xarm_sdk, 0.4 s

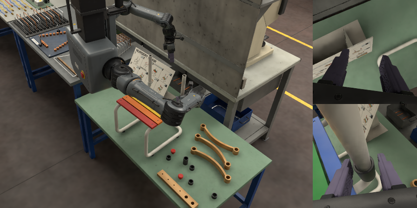R 432 -242 339, 16 80 -58, 98 -19 0, 45. L 598 129 352, 5 -17 -98, -38 -91 14, 55. Base. Camera -508 -1416 1593, 41 63 -66, 85 -52 3
right.set_servo_cartesian([432.1, -242.4, 338.7, -179.9, -54.7, 78.7])
right.set_gripper_position(407)
left.set_servo_cartesian([597.7, 128.6, 352.5, 172.1, -6.3, -21.9])
left.set_gripper_position(495)
base.move(0.0, 0.0, 0.0)

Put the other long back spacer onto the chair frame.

right.set_servo_cartesian([425.8, -274.0, 349.1, -179.4, -54.9, 78.0])
right.set_gripper_position(434)
left.set_servo_cartesian([597.6, 128.5, 352.4, 172.1, -6.3, -21.9])
